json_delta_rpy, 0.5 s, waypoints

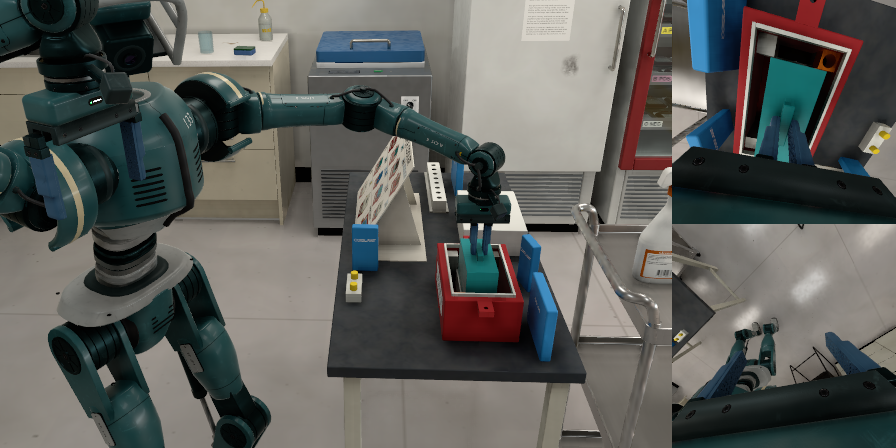R 345 -335 571, 0 0 -100, 0 -100 0, 110. L 567 443 159, 0 1 -100, -90 -44 -1, 13. Base. Camera 939 -801 880, -45 76 -46, 87 50 -2

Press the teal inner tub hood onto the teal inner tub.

{"right": {"position": {"x": -0.2, "y": 0.2, "z": -0.1}}, "left": {"position": {"x": -0.7, "y": 0.6, "z": 0.0}, "rotation": {"roll": -0.5, "pitch": 0.3, "yaw": 0.0}, "grip": 0.26}, "base": {"forward": 0.1, "left": 0.1, "turn_left": 0.0}}
